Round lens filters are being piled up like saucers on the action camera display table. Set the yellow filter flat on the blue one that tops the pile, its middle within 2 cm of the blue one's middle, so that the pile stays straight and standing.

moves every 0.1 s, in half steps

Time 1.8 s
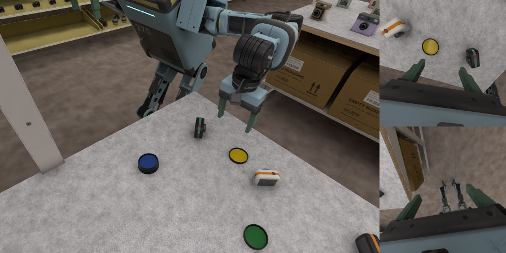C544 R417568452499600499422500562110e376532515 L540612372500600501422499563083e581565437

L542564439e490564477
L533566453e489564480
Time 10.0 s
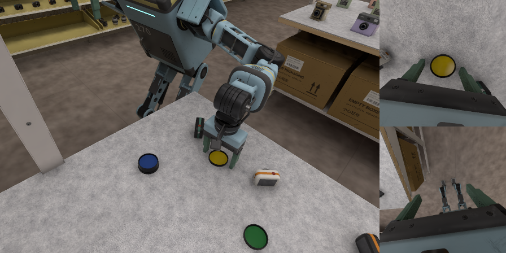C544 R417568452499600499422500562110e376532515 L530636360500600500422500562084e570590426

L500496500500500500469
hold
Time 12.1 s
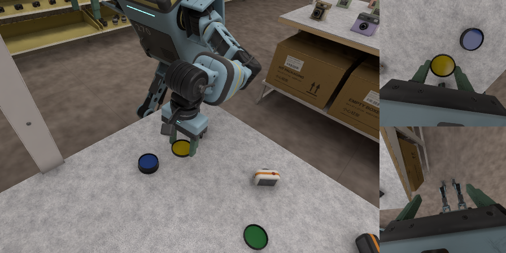C544 R417568452499600499422500562110e376531515 L499619354500600500421500562058e547590412

L407508482e426490476
L410510483e420498479
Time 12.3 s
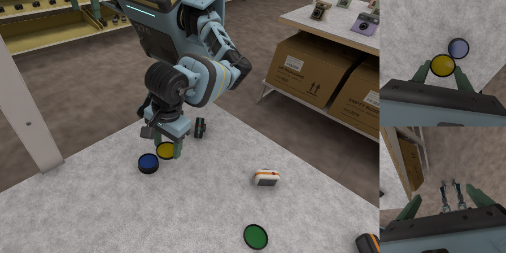C544 R417568452499600500422500562110e376531515 L489620352500600500421500562058e538588410

L424520486e434504488
L447528490
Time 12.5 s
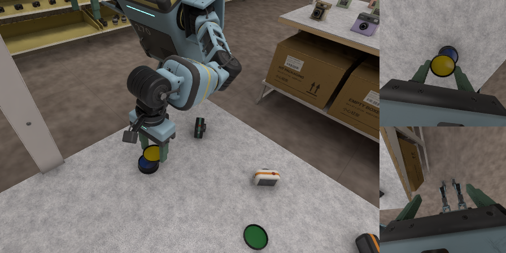C544 R417568452499600500422500562110e376532515 L481623351501600500421500562058e530589408

L470528495
L487524498
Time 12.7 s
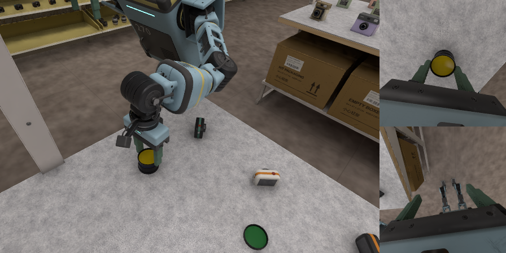C544 R417568452499600499422500562110e376531515 L479626351500600500421500562058e527590408

hold
L500504500
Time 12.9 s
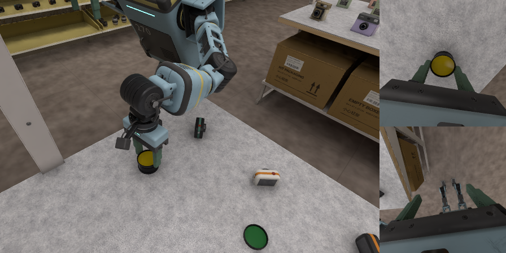C544 R417568452499600499422500562110e376531515 L478627350500600500421500562058e527590408

hold
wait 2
L500504503500502500500
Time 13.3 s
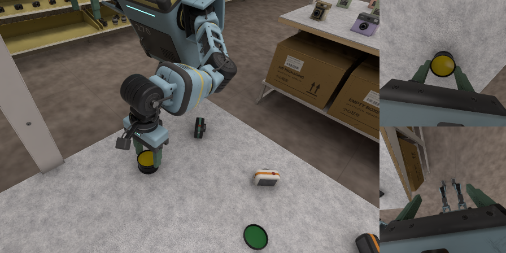C544 R417568452499600500422500562110e376531515 L478627350500600500421500562058e527590408

L498508504
L500510503
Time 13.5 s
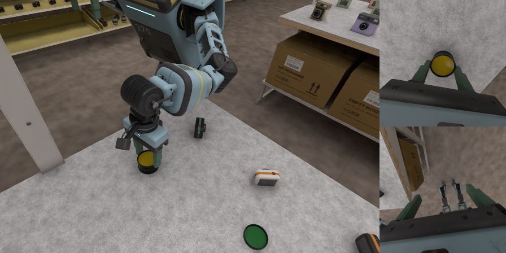C544 R417568452499600499422500562110e376531515 L478628351500600500422500562058e528591408

L500510500
L500510500
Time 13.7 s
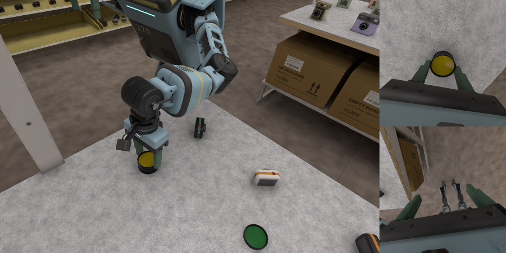C544 R417568452499600500422500562110e376531515 L478629351500600500422500562058e528591408

L499508501
L500500500
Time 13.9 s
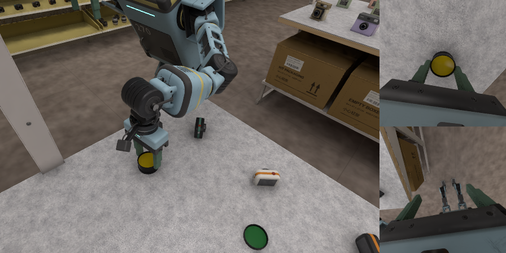C544 R417568453499600499422500562110e376531515 L478629351500600500422500562058e528592408

hold
hold
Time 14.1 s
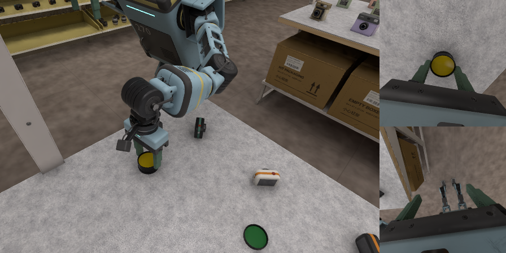C544 R417568452499600500422500562110e376532515 L478629351500600500422500562058e528592408

hold
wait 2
L500500500500500500525
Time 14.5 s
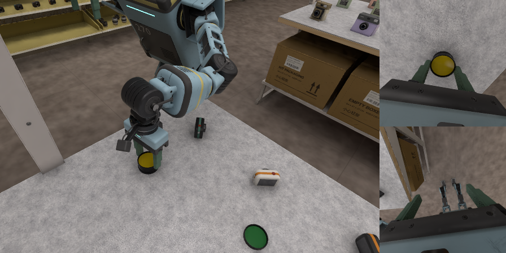C544 R417568452499600499422500562110e376531515 L478629351500600500422500562058e528592408

hold
hold
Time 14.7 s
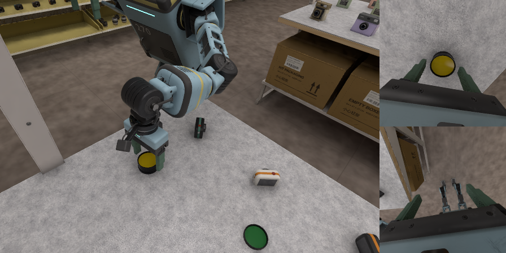C544 R417568452499600500422500562110e376531515 L478629351500600500422500562083e528592408

hold
L500496500
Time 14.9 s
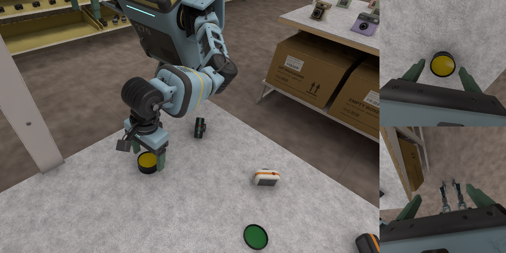C544 R417568452499600499422500562110e376531515 L478629351500600500422500562083e528592408

L500478500
L499456501
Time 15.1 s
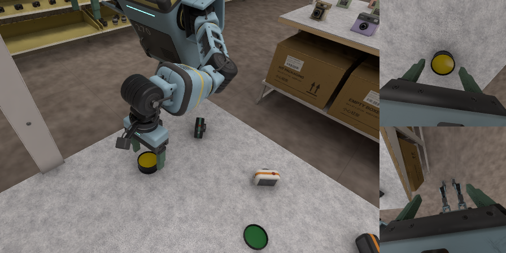C544 R417568452499600500422500562110e376531515 L478626351500600500422500562083e528591408

L499434501
L500422500e489454494
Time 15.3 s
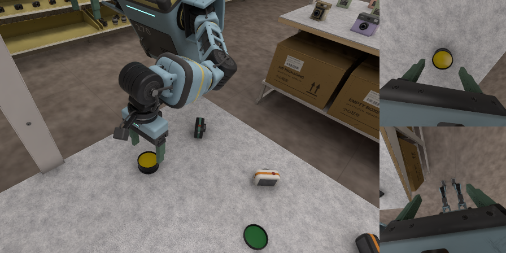C544 R417568452499600500422500562110e376531515 L478618351500600500422500562083e527588407

L500424500e494446497
L500440500e496452498
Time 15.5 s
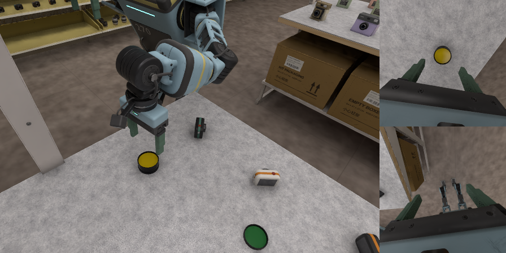C544 R417568452499600499422500562110e376531515 L478610351500600500422500562083e526582407

L500466500e497472500
hold
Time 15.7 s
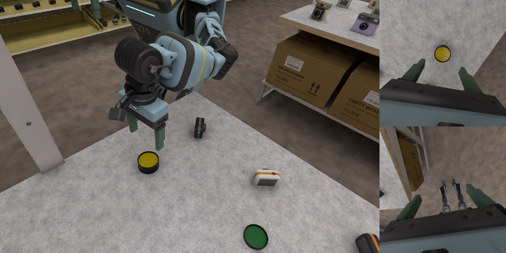C544 R417568453499600500422500562110e376532515 L478607351500600500422500562083e525578407

hold
hold
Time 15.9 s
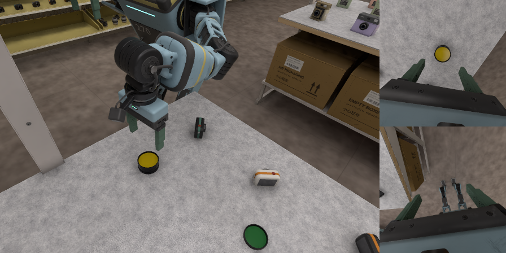C544 R417568452499600500422500562110e376531515 L478607351500600500422500562083e525578407

hold
hold
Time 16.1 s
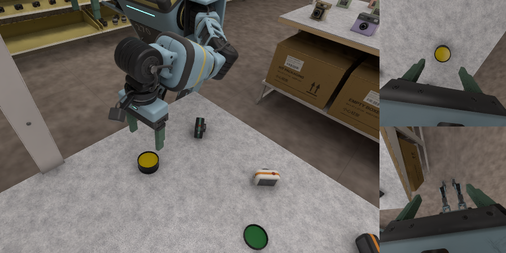C544 R417568452499600499422500562110e376531515 L478607351500600500422500562083e525578407

hold
hold
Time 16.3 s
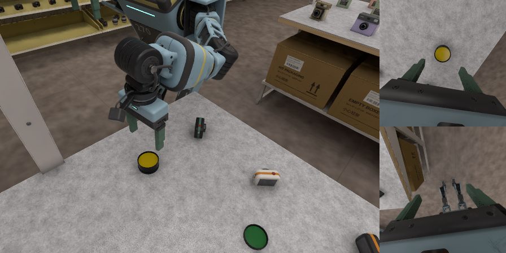C544 R417568452499600500422500562110e376531515 L478607351500600500422500562083e525578407

hold
hold
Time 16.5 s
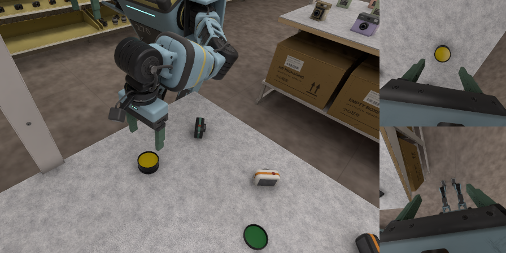C544 R417568452499600499422500562110e376531515 L478607351500600500422500562083e525578407

done
